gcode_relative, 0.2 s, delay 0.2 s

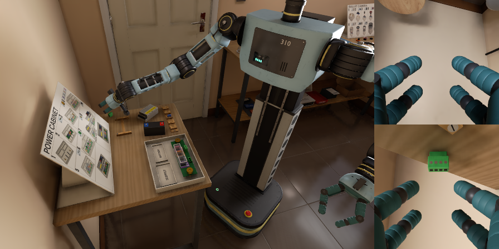R 536 -598 58, 15 -73 -67, 98 21 0, 35, tips 19 -26 131, 19 26 131, -19 25 131, -19 -26 131. L 422 411 152, 76 -13 -64, 17 99 0, 30, tips 19 23 131, 19 -23 131, -19 -24 131, -19 23 131. Base. Camera 935 346 733, -56 -53 -64, -70 71 2

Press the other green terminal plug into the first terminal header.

T1 G91 G1 X0.0 Y0.0 Z0.0 A0.0 B0.0 C0.0 S35.2
